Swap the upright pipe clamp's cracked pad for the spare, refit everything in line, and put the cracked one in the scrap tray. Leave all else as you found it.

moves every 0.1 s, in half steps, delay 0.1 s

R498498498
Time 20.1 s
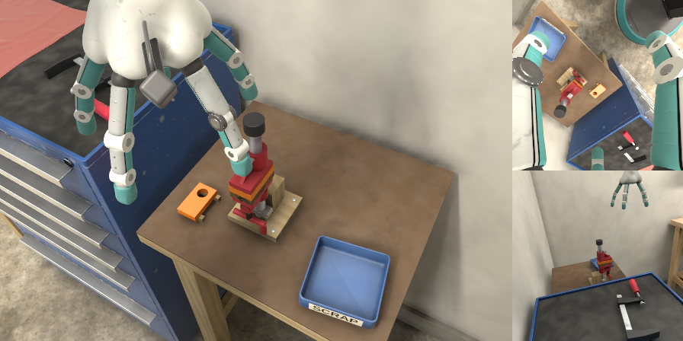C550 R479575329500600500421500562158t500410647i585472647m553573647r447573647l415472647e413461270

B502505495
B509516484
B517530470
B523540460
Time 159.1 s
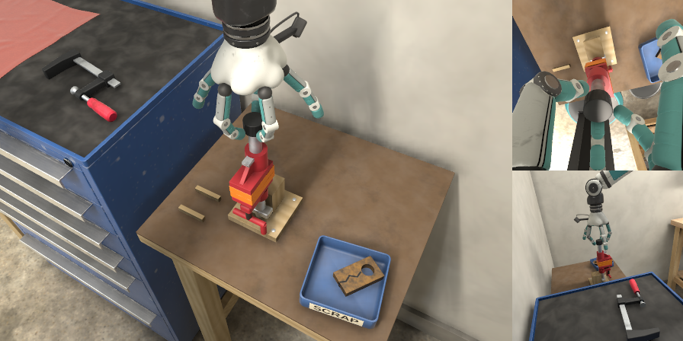C550 R496615372500600500493500400045t500469646i598468640m518525646r482524646l402468641e425514309

R500498496500396500500i510497492l490497492
R500498496500396500500i506498495l492498494
R501498498502396501500i504499497m500499500
R501498498502396501500l497499497
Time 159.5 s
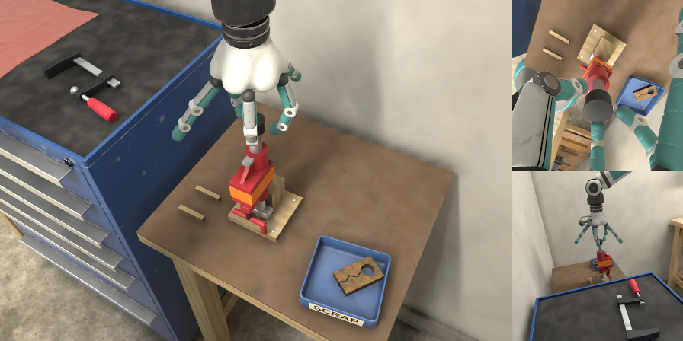C550 R496615372500600500565500424049t500468647i611464630m519527647r481526647l389464631e425514309

R499498497500396500500
R499498497500396500500
R499498497500396500500
R499498497500396500500
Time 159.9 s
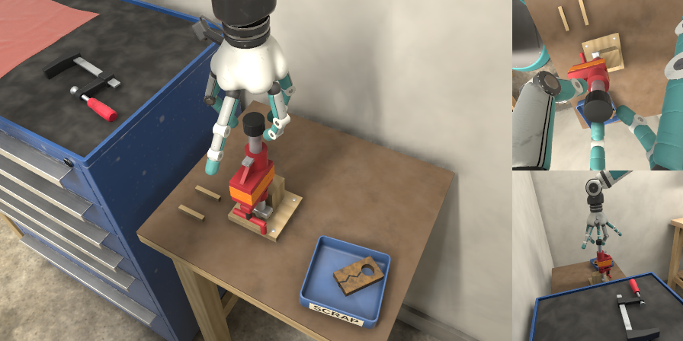C550 R496615372500600500600500493048t500468647i613463629m519526647r481526647l388464629e425514309

R499498497500396500500
R499498497500396500500
R499498497500396500500
R499498497500396500500
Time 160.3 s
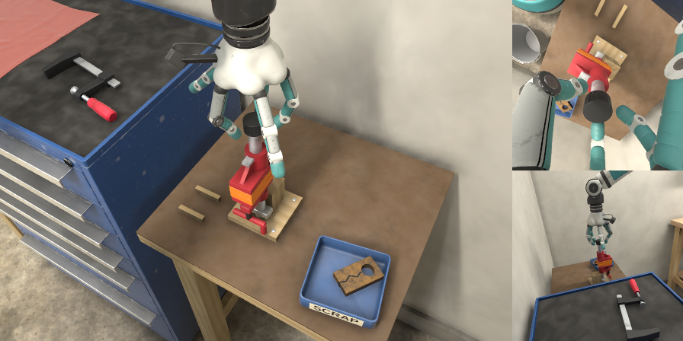C550 R496615372500600500575500566048t500468647i613463629m519526647r481526647l388464629e425514309

R501498498500396500500
R501498498500396500500
R500500496500396500500
R500498496500400500500
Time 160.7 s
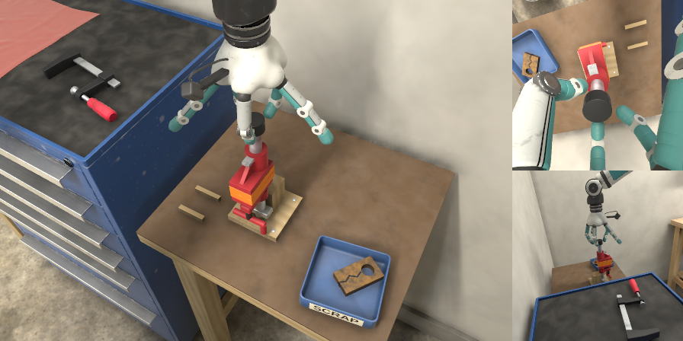C550 R496615372500600500506500600048t500468647i613463629m519526647r481526647l388464629e425514309

R499498497500412500500
R499498497500430500500
R499498497500460500500
R499498497
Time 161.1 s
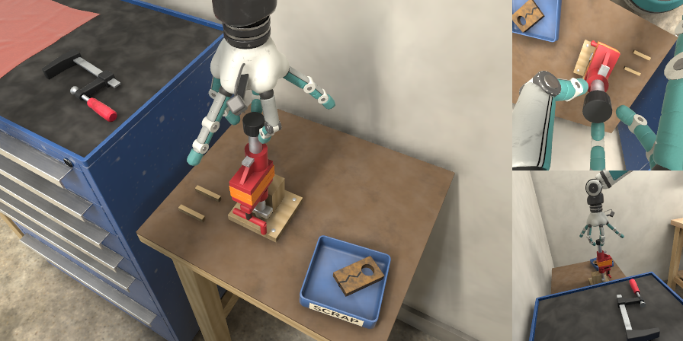C550 R496615372500600500449500586048t500468647i613463629m519526647r481526647l388464629e425514309

hold
hold
R499498497500502500500t500502500m498498500r501498500
R499498497500504500500t500505500m496495500r503496500
R499498497500504500500t500505500r503496500
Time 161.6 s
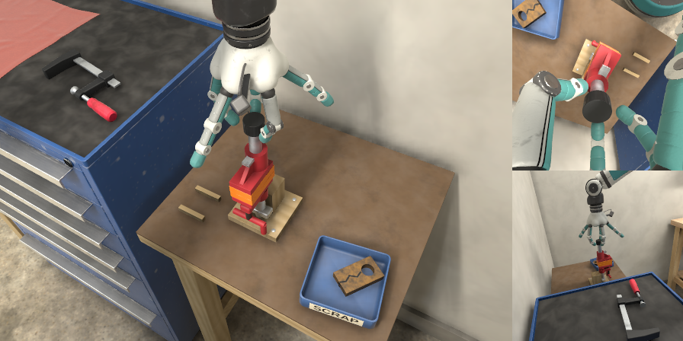C550 R496615372500600500447500585048t500469647i613463629m519526647r481526647l388464629e425514309

R499498497500506500500t500505500m496495500r503495500
R499498497500510500500t500505500m496495500r503495500
R501498498500516500500t500505500m496495500r503495500
R501498498501534498500t500505500m496495500r504495500
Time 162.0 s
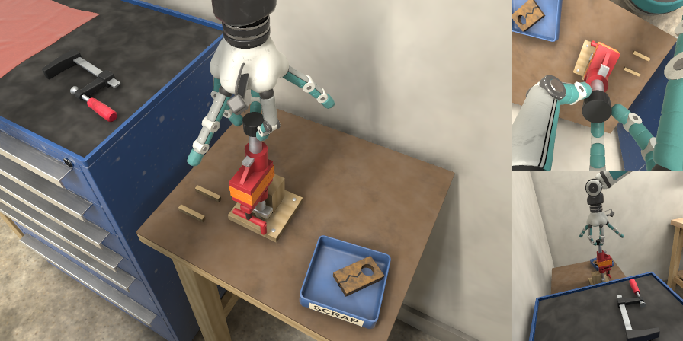C550 R496615372500600499452500588035t500475647i613463629m515520647r485521647l388464629e425514309

R499498497503554499500t500501500m496495500r501499500
R499498497502576501500t500510495i499500501m493491495r506492495l501500501
R500500496500594500500t500521487i496501503m487485488r511483489l503501503
R502500496500602500500t500529481i493502506m483479482r515477483l505502505
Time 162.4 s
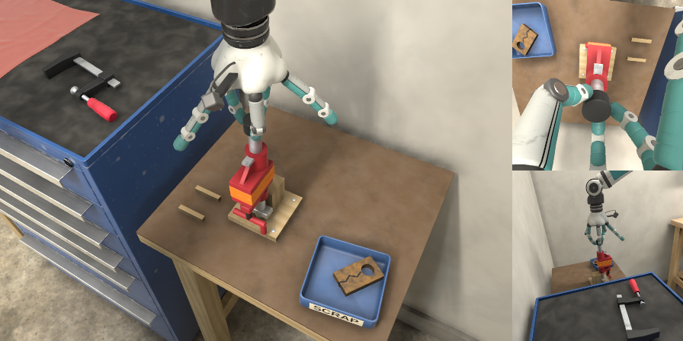C550 R496615372500600500489500599028t500477647i613463629m513516648r487519647l388464629e425514309

R500498496500604500500t500527482m483480483l506502505
R500496496500604500500i494502505l506502505
R500496496500604500500i494502505l506502505
R500496496500602500500t500525483i494502505l506502504
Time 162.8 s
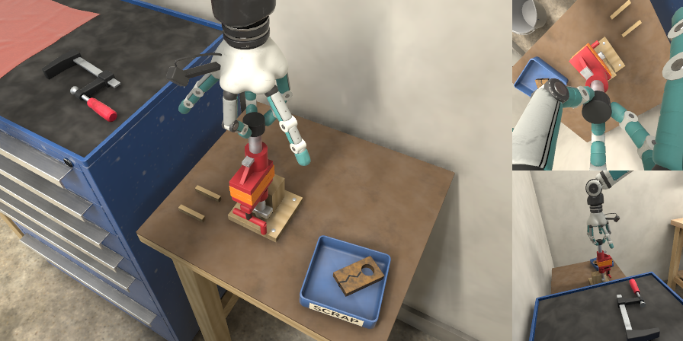C550 R496616372500600500562500578025t500480646i606465635m513515647r488518646l394466634e425514309

R500496496500602500500i494502504m482481483l506502504
R500496496500604500500i497501502l506502504
R500496496500604500500r513478484l507502504
R498496495500602500500i497501502l507502504
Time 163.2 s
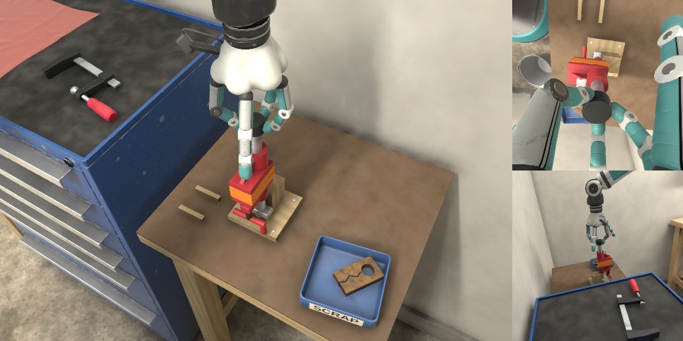C550 R496616372500600500599500512025t500480645i599468641m513515647r488518646l400468639e425514309

R498496495502602501500r512477485l507502504
R500496496502604501500m479482483l506502503
R499496497500596500500m476483483r508476486
R501496498500582500500m473485482r504475486
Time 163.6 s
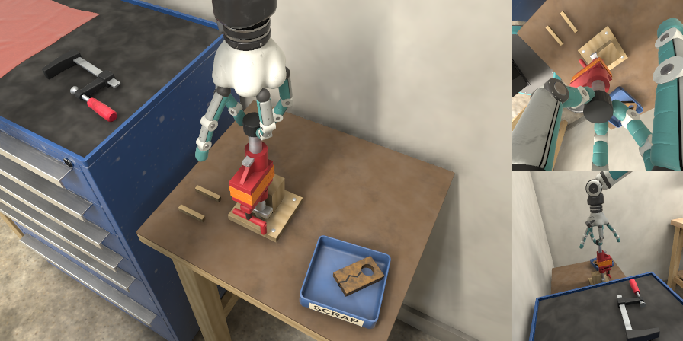C550 R496616371500600500580500440026t500480645i596468642m518512647r494520645l408470644e425514309

R503496499501552498500t501525484m469488483r500473487
R502496496500522500500t501525484m469490484r499471486
Rt502524484m472493485r500470485
Rt502524484m472494485
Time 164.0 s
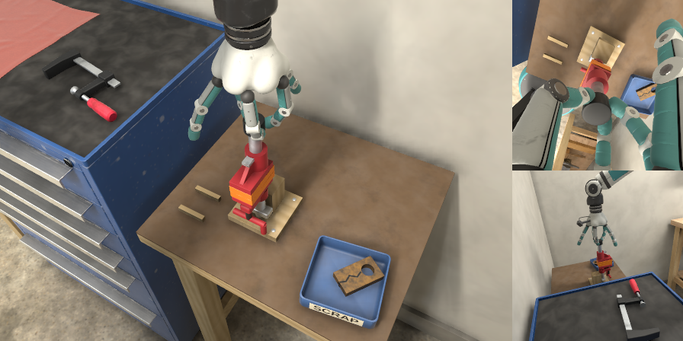C550 R497616372500600500551500414024t500481645i596469642m518508645r496521645l410471645e425514309

Rt502521487m477491487r504474486
Rt501509496m492495496r503490496
R496494494t500499500m500501500r500500501
R496492494r499500500
Rm499501500r498500500
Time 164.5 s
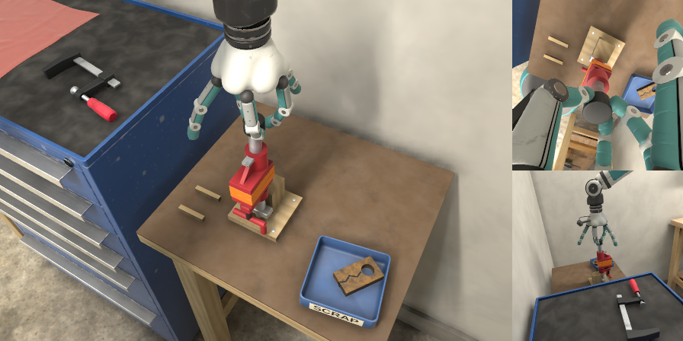C550 R496616372500600500550500414028t500479646i596469642m521508646r497523646l410471645e425514309

Rt500500499m498501499r498500499
Rt500499499m498502499r497501499
R500494496t500494499i504499497m501508499r493504500l495498497
R499490497t500488500i509497494m502516500r487506501l488496493
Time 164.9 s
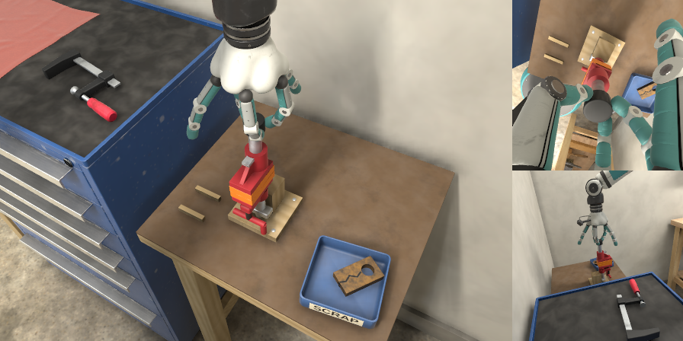C550 R496615372500600500550500413032t500477645i596469642m522510645r495524645l410471645e425514309

R499470497t500485501i513496490m505520500r486507501l487496492
R497446496t500487501i512496491m503518501r488507501l484495489
R494430481t500489501i508498493m503513501r490507501l488496491
R487430462t500489501i507498494m503510501r492508501l490497493
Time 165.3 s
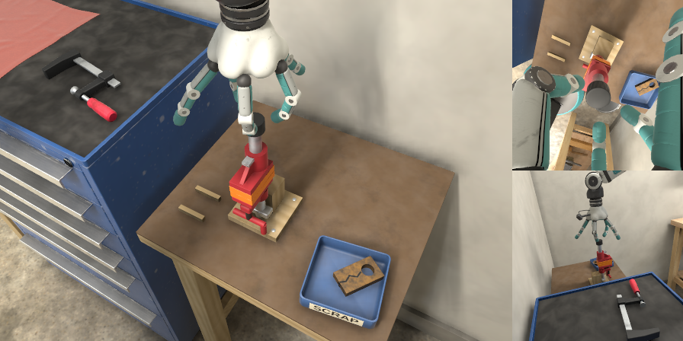C550 R496607371500600500550500413060t500461646i607465635m524530646r480531646l395466635e424513308

R479442434t500489501i504499496m505509501r492509501l496499497
R471456410t500489500i504499496m506509500r493509500l497499498
R467464396t500494500i502499498
R464468397
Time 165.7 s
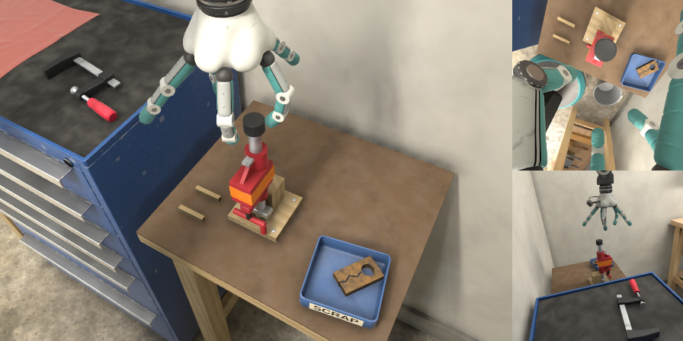C550 R491596356500600501550500413085t500448647i612464630m529540647r471541647l388464630e415505298

R470474413
R479480434
R488488461
hold
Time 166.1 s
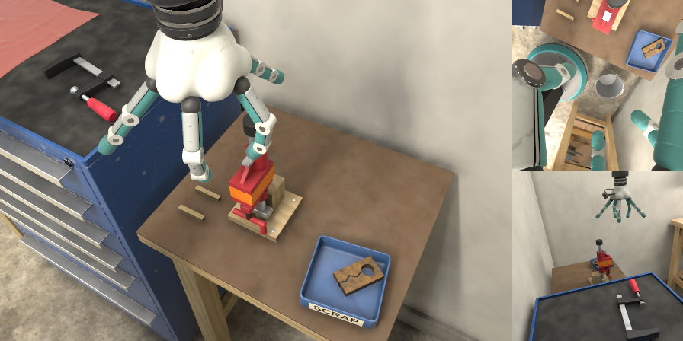C550 R485591339500600501550501413090t500447647i613463629m531543646r469543647l387463629e403500286

hold
hold
hold
hold
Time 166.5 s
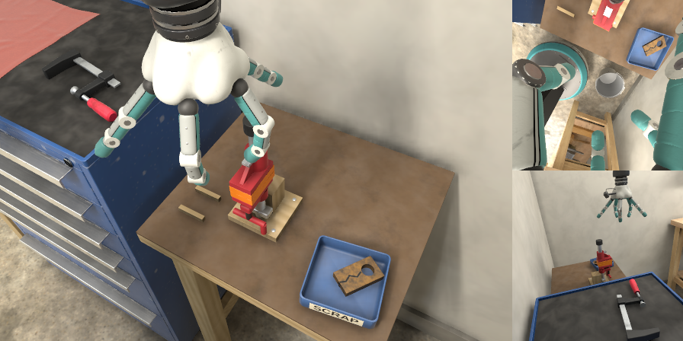C550 R485591338500600500550500413090t500447647i613463629m531543646r469543647l387463629e403500286

hold
hold
hold
hold
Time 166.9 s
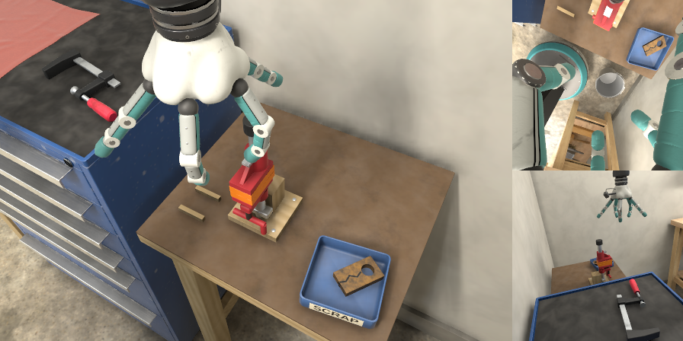C550 R485591338500600500550500413090t500447647i613463629m531543646r469543647l387463629e403500286

hold
hold
hold
hold
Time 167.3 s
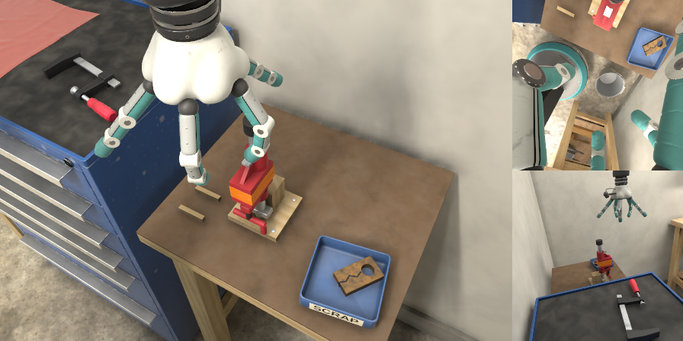C550 R485591339500600500550500413090t500447647i613463629m531543646r469543647l387463629e403500286

done
